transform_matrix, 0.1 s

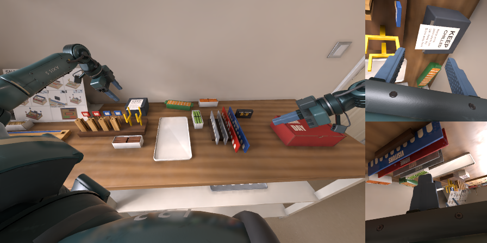R 587 -123 176, -4 71 -71, -100 -6 0, 0. L 458 582 192, 42 -5 -91, 80 49 34, 66. Base. Head 27 40. Camera 105 38 476, 68 35 -64, 45 -89 0
right matrix: 0.039 -0.998 -0.042 0.587 -0.704 -0.057 0.708 -0.123 -0.709 0.002 -0.705 0.176; gripper: 0.000
left matrix: -0.424 0.802 0.421 0.458 0.871 0.488 -0.052 0.582 -0.248 0.344 -0.906 0.192; gripper: 0.066
base: 0.000 0.000 0.000
head: 0.468 0.699

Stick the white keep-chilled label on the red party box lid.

base: -0.003 0.009 -0.006
